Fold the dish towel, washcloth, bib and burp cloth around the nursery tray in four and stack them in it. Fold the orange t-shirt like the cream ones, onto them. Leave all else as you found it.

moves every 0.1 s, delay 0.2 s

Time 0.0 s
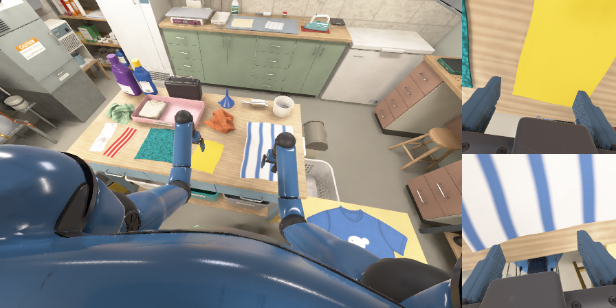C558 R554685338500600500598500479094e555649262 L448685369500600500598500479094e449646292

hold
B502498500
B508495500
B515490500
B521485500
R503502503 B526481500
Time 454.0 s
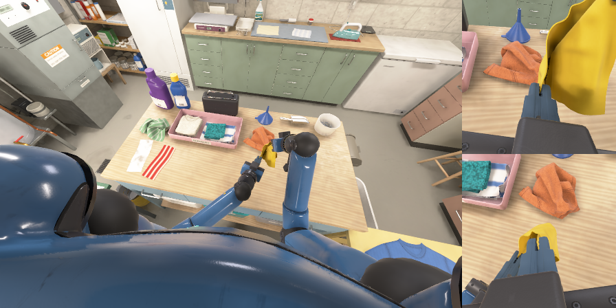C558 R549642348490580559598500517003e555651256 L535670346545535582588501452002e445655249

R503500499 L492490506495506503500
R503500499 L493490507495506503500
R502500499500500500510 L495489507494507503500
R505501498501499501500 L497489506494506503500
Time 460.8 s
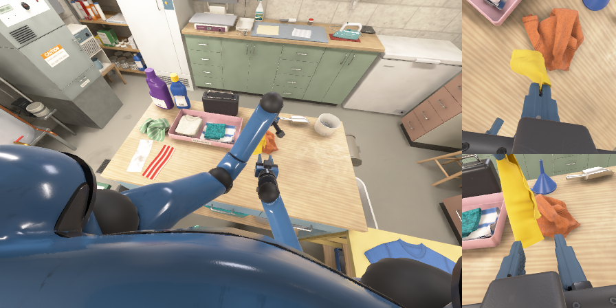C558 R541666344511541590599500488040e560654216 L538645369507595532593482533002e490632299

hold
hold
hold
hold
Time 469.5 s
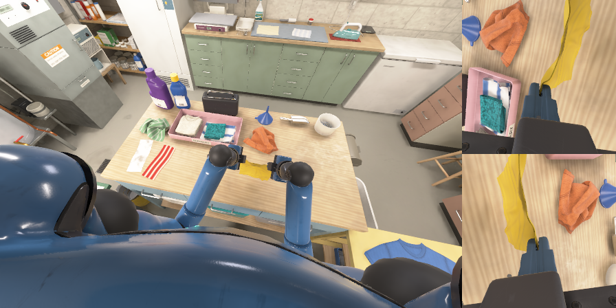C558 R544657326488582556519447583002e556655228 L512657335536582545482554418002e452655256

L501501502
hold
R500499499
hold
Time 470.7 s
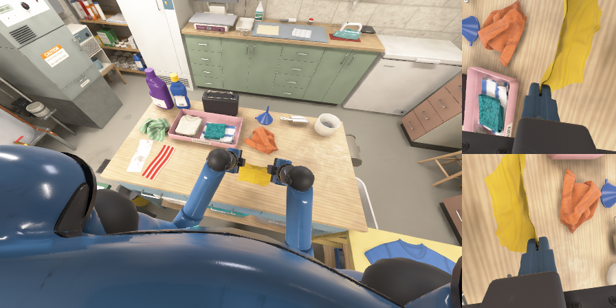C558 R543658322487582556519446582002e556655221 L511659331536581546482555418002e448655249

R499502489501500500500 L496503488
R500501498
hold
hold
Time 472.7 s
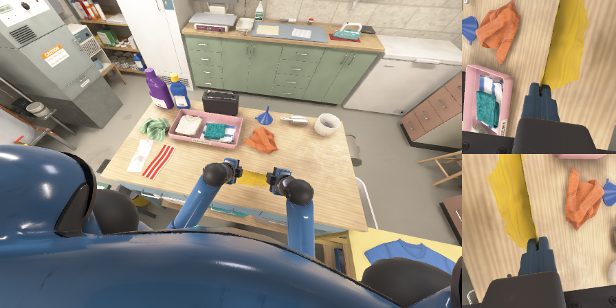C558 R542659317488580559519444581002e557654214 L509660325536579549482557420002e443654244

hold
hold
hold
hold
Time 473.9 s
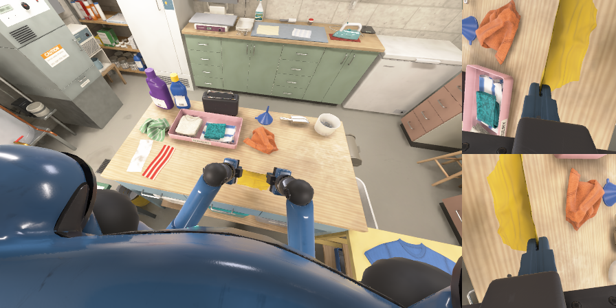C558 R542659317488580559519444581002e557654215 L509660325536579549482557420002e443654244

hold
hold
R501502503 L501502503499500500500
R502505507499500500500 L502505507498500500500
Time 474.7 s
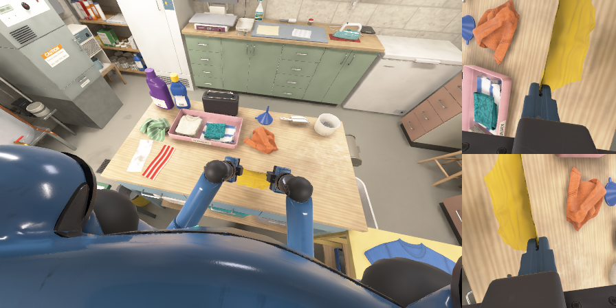C558 R543661320487582556519446582002e556654219 L510662328536581546482555418002e446655248

R503508513497500501500 L503508512497500500500
R503509513497500501500 L503509513496500500500
R503509514496500501500 L503509514496500501500
R503509515496500501500 L504509516496500501500
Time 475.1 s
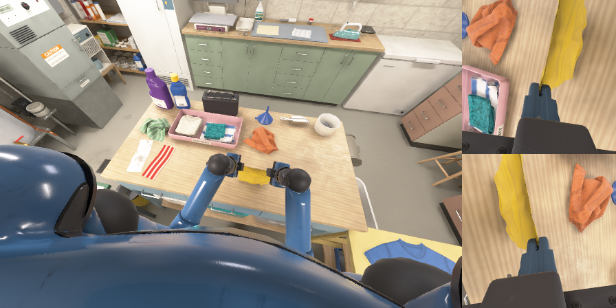C558 R544665326487584552520450585002e556655226 L511666334535584542482550416002e450655253

R504509516496500501500 L504509516496500501500
R504509516495500501500 L503509516495500502500
R504509516495500501500 L503509517495500502500
R504510517495500501500 L504509517495500501500
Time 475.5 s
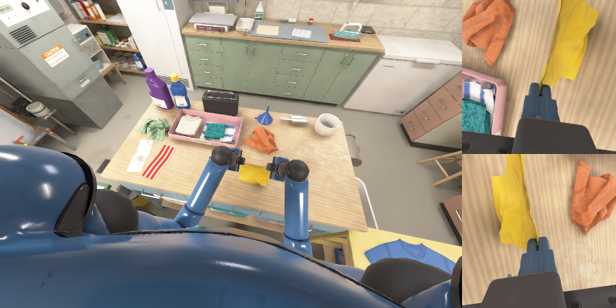C558 R546670332485587547521456588002e555655235 L513670341534587536481544412002e455655260

R504510516495500501500 L504510516495500501500
R504510515495500501500 L504510515495500501500
R503511514495500501500 L503511514495500501500
R503511514495500501500 L503511514495500501500
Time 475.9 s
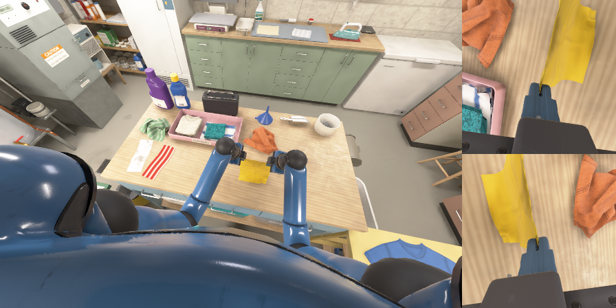C558 R548675341484591539521465591002e556654245 L515676349532590528480536409002e459653268

R503511513495500501500 L503511513495500501500
R503512512495500501500 L503512512495500501500
R503513511495500501500 L502512512495500501500
R503512511495500501500 L502512511496500501500
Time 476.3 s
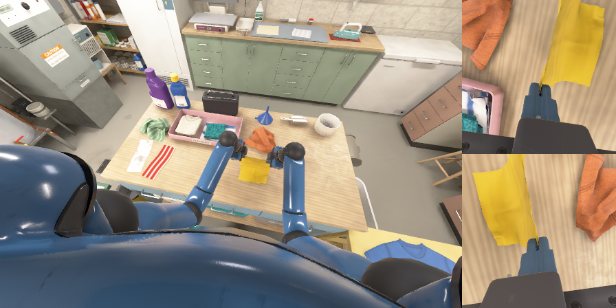C558 R549680347482593531522473594002e556652253 L516681355531593521479528406002e462651276

R502512510496500501500 L502512510496500501500
R502511509496500501500 L502511509496500501500
R502510508496500501500 L502510508496500501500
R502510507496500501500 L502510507496500501500
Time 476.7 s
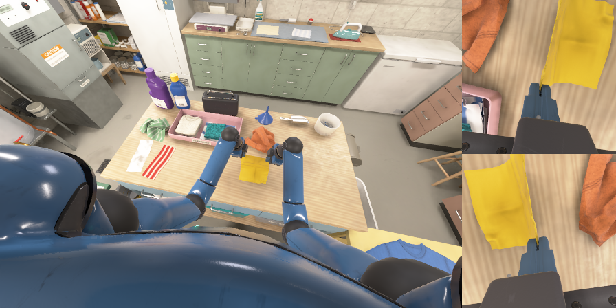C558 R550686351480595525522480595002e557650259 L517687360529595515479521405002e465649282

R501509506497500501500 L501509506497500501500
R501508504498500501500 L501508505498500501500
R501504502499500500500
hold
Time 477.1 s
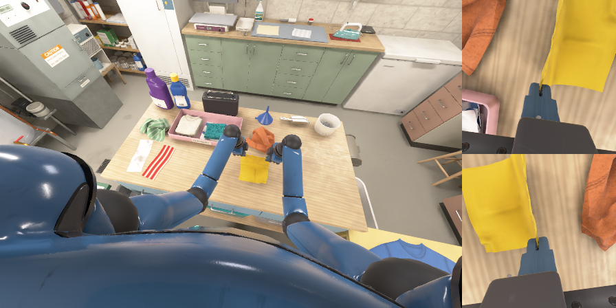C558 R551690354479596520522485596002e558649264 L518691363528596510479516404002e466647286

hold
hold
L500500500499500500500
hold
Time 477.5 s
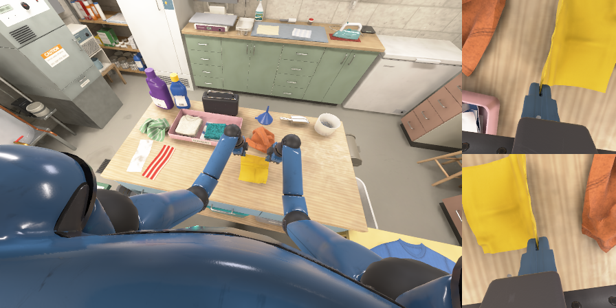C558 R551691354479596520522485596002e558648264 L518691363528596510479516404002e467647286

R500501500 L500501500501500500500
R501504500502500499500 L501503499503500499500
R501505499504500499500 L501505497504500499500
R500505498505500499500 L500506497504500499500
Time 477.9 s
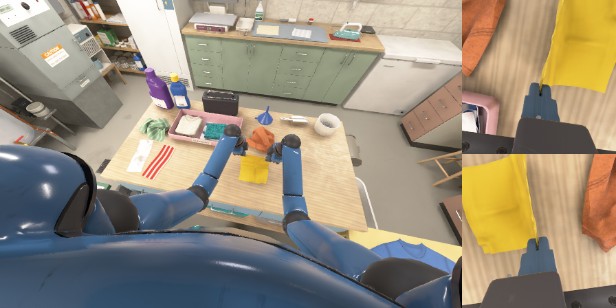C558 R551691354480596521522484596002e558649263 L518692363528595511479517404002e466647285

R501505498505500499500 L500506496505500499500
R501506498505500499500 L501506496505500499500
R501506498506500499500 L501505495506500498500
R500506496506500499500 L500505494506500498500
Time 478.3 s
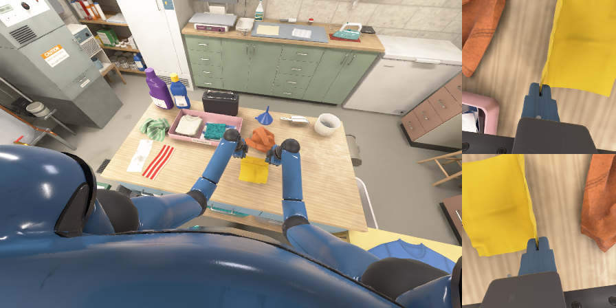C558 R552694354481594527522477595002e557651259 L518694362529594517479524405002e464650281

R500504494506500498500 L499505492507500499500
R499503492507500498500 L499504490507500499500
R499504490507500498500 L498503489507500498500
R499504489507500498500 L498503488507500498500
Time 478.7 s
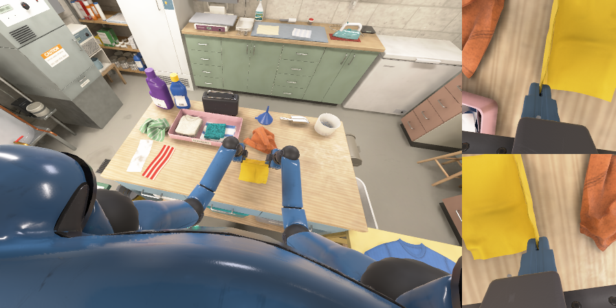C558 R552696352483592536521468592002e557653250 L518697358531591526479533408002e461652272

R498503489508500499500 L498504488507500498500
R498504489508500499500 L498505488507500498500
R498505489508500498500 L498505488508500499500
R498506490507500497500 L498505489508500499500
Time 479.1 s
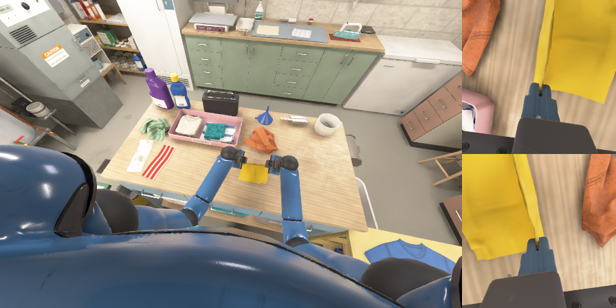C558 R551698347485587547520456587002e556655239 L517699353534586537481545413002e456654263

R498506490507500497500 L498507490508500499500
R497507490507501498500 L498507490508499499500
R497508491507501498500 L498507490507499499500
R498508491507500498500 L498508491507500499500
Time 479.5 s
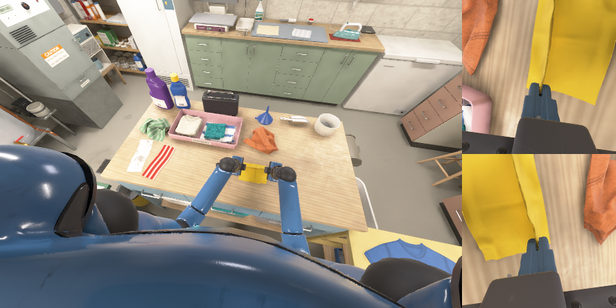C558 R550701343488582555519447583002e555655229 L516701349535582546482554418002e451655254

R498508490507500498500 L498509491507500499500
R498508490507501497500 L498509490507499499500
R498508491506501498500 L498508491506499499500
R498508491505501498500 L498508491505499499500
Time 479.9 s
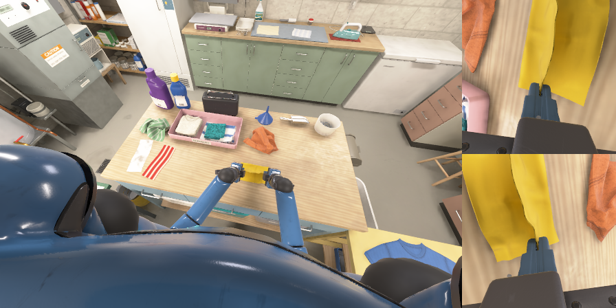C558 R549705338492576565517437576002e556655220 L515705344535575556484564425002e446655248

R498509491505501498500 L498508491505499500500
R498509491504501498500 L498509491505500500500
R498508492504500499500 L498508492504500499500
R498507493504500499500 L499507493504500499500
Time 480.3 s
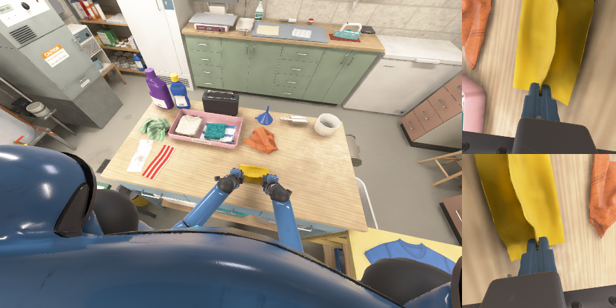C558 R548709334496571570516431571002e557654214 L515709340535570562484570430002e443654244

R499504495 L499504495
hold
hold
hold
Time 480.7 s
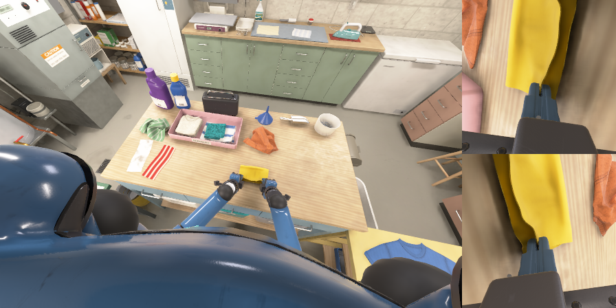C558 R548710332496568573516428568002e557653211 L514711338536568564485572432002e441654242

R500500500
hold
R500501501 L500500501
L500500502
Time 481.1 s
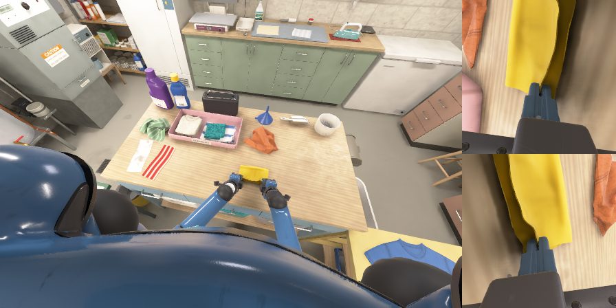C558 R548711332496569573516429568002e557653211 L514711338536568564485572432002e441654242

L500500501500499500500
R501500500
hold
hold
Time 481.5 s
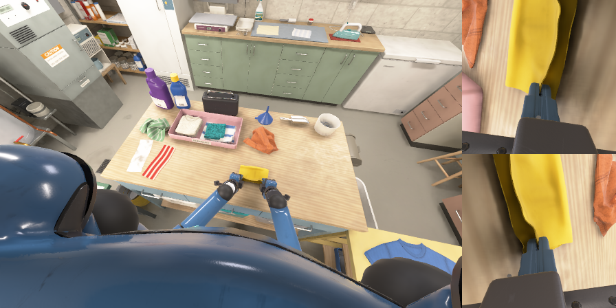C558 R548711332496569573516429568002e557653212 L514711338535568564486572432002e441654243

R500498501500500500512 L500498501500500500512
R500497502500500500520 L500497502500500500520
R501496504 L501496504
R501495504 L501496504
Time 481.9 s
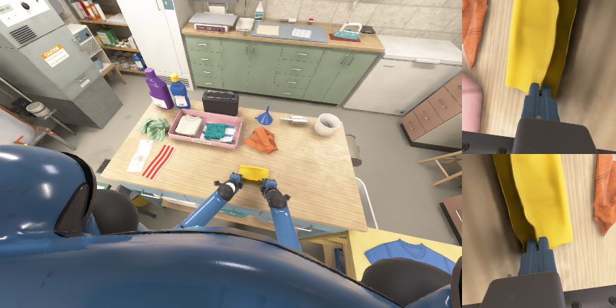C558 R548711332496569573516429568002e557653212 L514711339535568564486572432002e441654243

R501495500 L499495500
R500494495 L497494495
R500492491 L496492492
R500491490 L495491491
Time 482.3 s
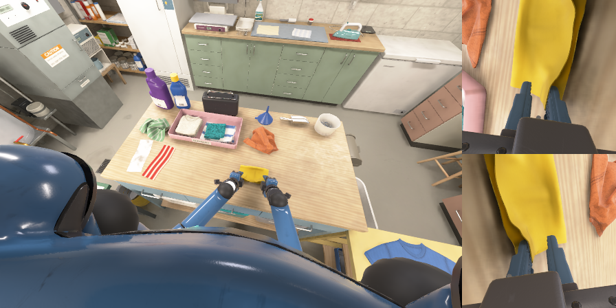C558 R548709333496569573516429568022e557653211 L514709339535568564486572432022e441654242

R500491490 L495490492
R500491490 L496491492
R501492492 L497493493
R501493494 L497494494
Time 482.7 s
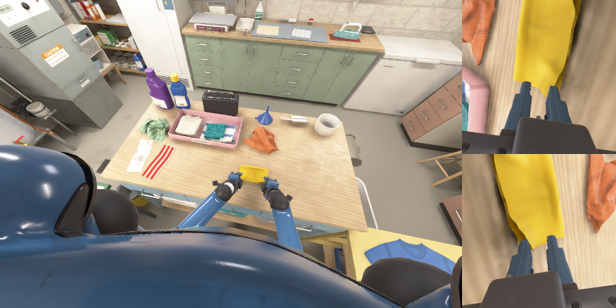C558 R548705329496569573516429568022e558652207 L512705336535568564486572432022e438653239

L498496497
hold
hold
R505496500499501500503 L501497502498498499500
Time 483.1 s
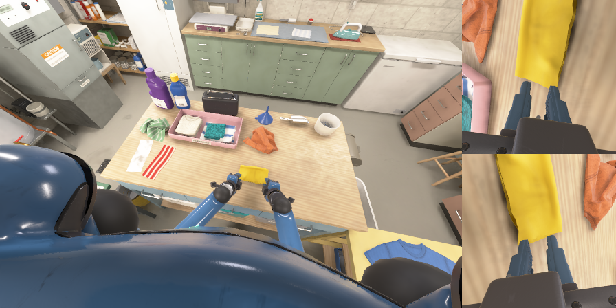C558 R549702326496569573516429568022e558651205 L511703333535568564486572432022e436653238

R510492499498503501505 L501495504495495498503
R513491499497504502500 L502493504492493497500
R515490498497504502507 L503493504491492497505
R516488499497504502500 L503494505491492497500
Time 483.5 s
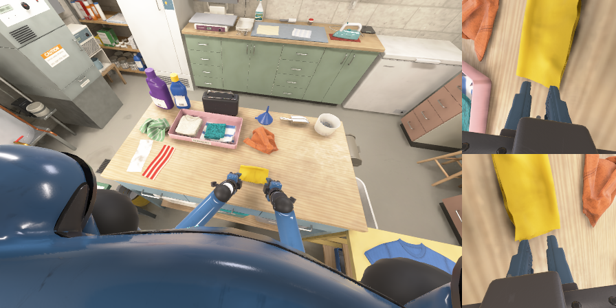C558 R551700326497570571519430569022e556651205 L511702335534570563491569428022e438653239

R517488498496505502504 L504494505490491496500
R517488499495505502500 L504493505490491496500
R517488499495506502503 L504494505489490496504
R516487500495506503500 L505495505488489496500
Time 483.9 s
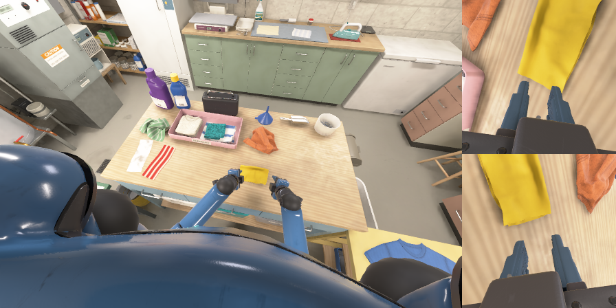C558 R560695325500575567527436572033e554652207 L513698337530578555506556417027e443654244

R515486500496506503504 L506495505488489496500
R513488500496506502500 L506496504487489496500
R510488501495506502500 L506496503487489495504
R508488502496505502500 L506497503488489495500
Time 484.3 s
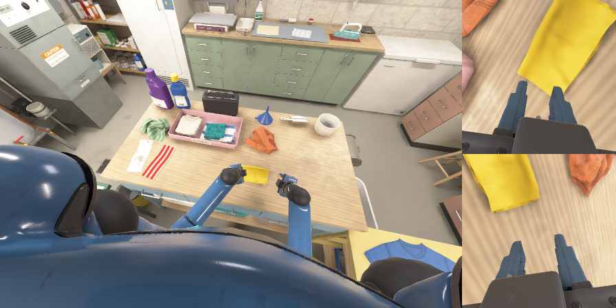C558 R566689325502578562535441573040e552653211 L515696339527585546522541411031e449655252

R507488502497504502500 L506498503488489495503
R506489502497504501500 L507498503487489495500
R505489502498504501503 L507499502487488496500
R504489502498503501500 L507500502488488497500
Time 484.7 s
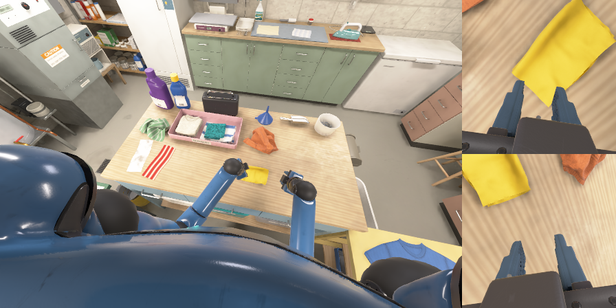C558 R569684326504582557542447573040e553654216 L518695340527590533540521411038e455655259

R505489502497503501504 L507500502489487497503
R505489503497504501500 L508500501490486498500
R504490503498504501500 L508501501491486500500
R504490503498503501500 L508503501493485503500
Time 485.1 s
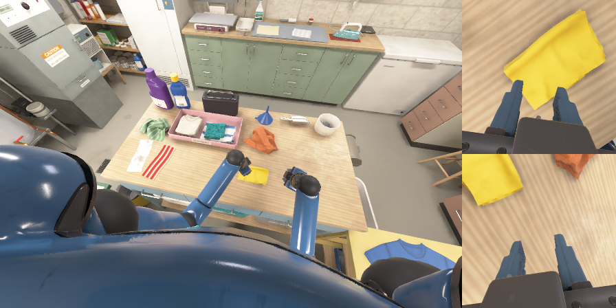C558 R571679327506584554547450573044e554655221 L521695341526594522558503419041e460654265

R504490502498503501500 L509504501494484504500
R503490503498503501500 L510505501494484504500
R503491503497503501503 L510506500493484504503
R503491503498504501500 L510508500494485504500
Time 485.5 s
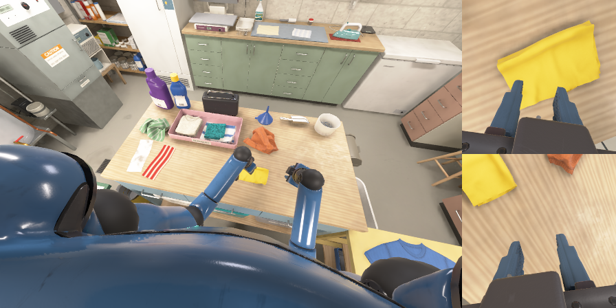C558 R573675328507586551551453572044e555655226 L525697341518597516576497435041e466652271

R503492503498504501504 L509510500494485504504
R502492503498503501500 L508510499494485504500
R502493502498503501500 L507510499494486503500
R502494502498503501500 L505512499495487503500
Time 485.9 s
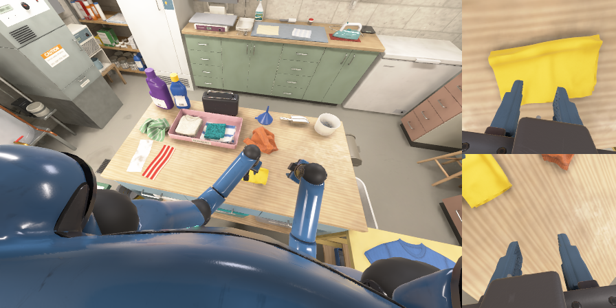C558 R574671330509588547557457570048e556655232 L530702341507599509591497458045e472649277

R501494502498502501500 L504512499495488503500
R501495502498502501500 L502512499496489503500
R501495502499502501503 L500514499497491502500
R501496502499502501500 L500519500
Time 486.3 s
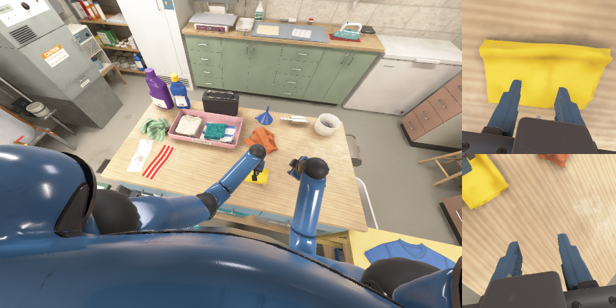C558 R575669330509589544559459569048e557655236 L531706341502600503597499474045e476646281

R501497501499502500500 L500522500499499500500
R500498501499501500500 L500514499
hold
hold
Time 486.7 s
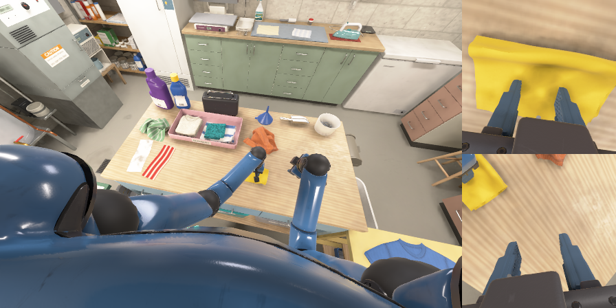C558 R576667331510590543562461568051e557655239 L532714341500600500598500480045e478645283

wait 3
L499503499500500500490
L499503499500500500490
hold
R500500500
hold
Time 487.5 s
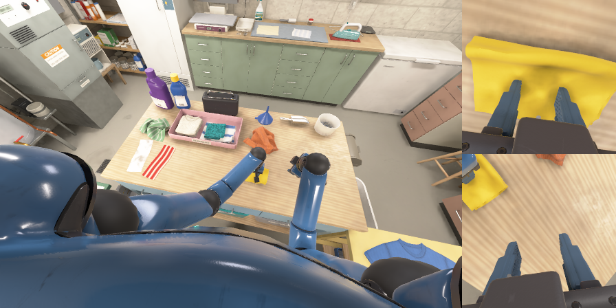C558 R575667332509590542562461568051e557655239 L532714341500600501598500480044e478646283

hold
L500503499500500500492
hold
hold
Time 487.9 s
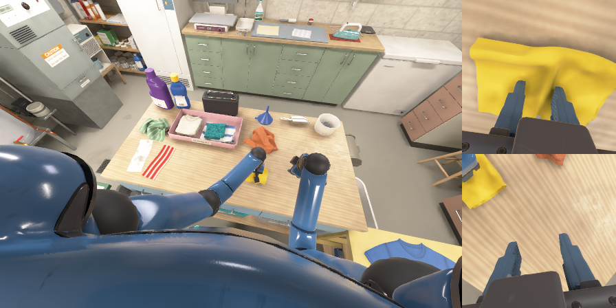C558 R575667331510590542562461568051e557655239 L532714341500600501598500481028e478646283

hold
L499504499499501500492
hold
L499503500500500500500
hold
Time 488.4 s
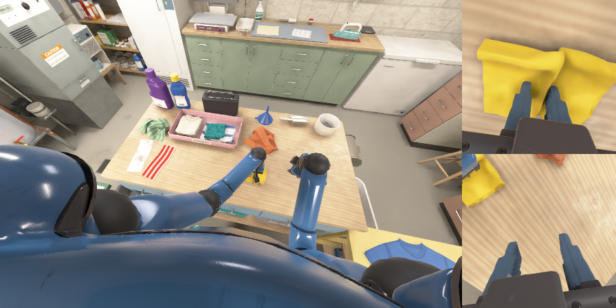C558 R575667331510590542562461568051e557655239 L532714341500600500598500480020e478645283

L499503499500500500490
L499503499500500500490
hold
hold
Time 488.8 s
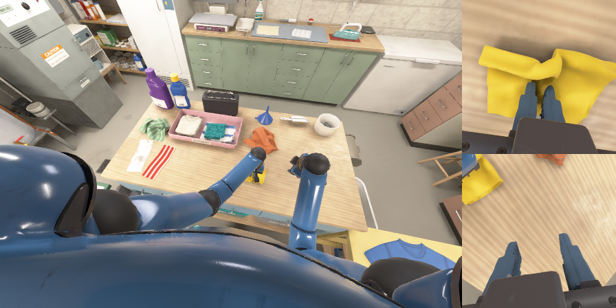C558 R575667331510590542562461568051e557655239 L532714341501600501598500480011e478646283

L500504499500500500495
L500504499500500500495
hold
hold
hold
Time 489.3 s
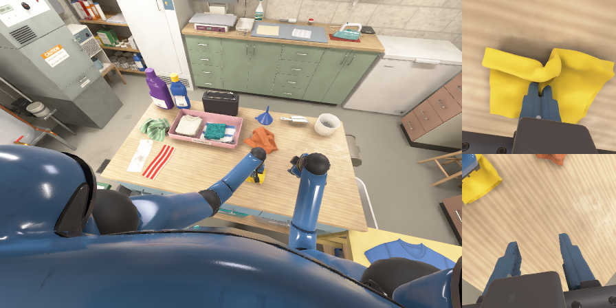C558 R576667331510590542562461568051e557655239 L532714341501600501598500481004e478646283

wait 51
L499501500
L499498500
L499495500
L500491500
L500490499
L500489499
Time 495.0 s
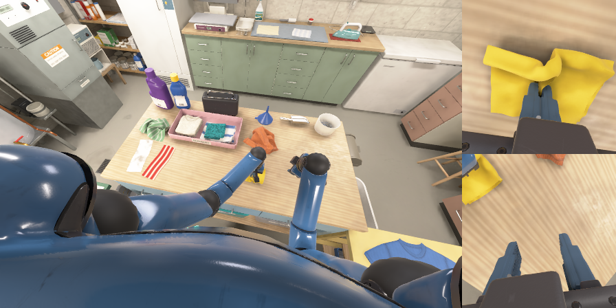C558 R575667331509590542562461568051e557655239 L531713341500600501598500481004e477646282

L500490499
L500490500
L499491500
L500491500
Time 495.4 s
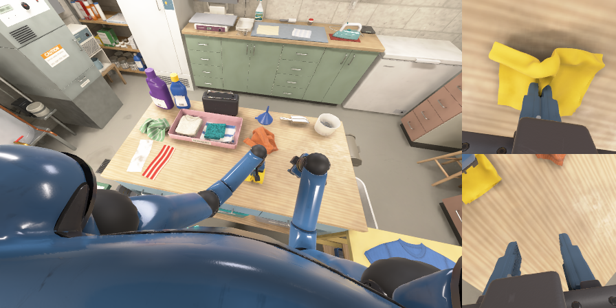C558 R575667331509590542562461568051e557655239 L532708341501600501598500480004e477646282

L500492500
L500493500
hold
hold
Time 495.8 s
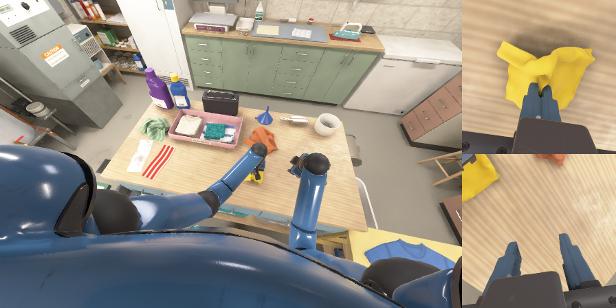C558 R575667331509590542562461568051e557655239 L532704341501600501598500480004e477646282

hold
L499493503501503500500
L498485506502505500500
L497482508502505500500
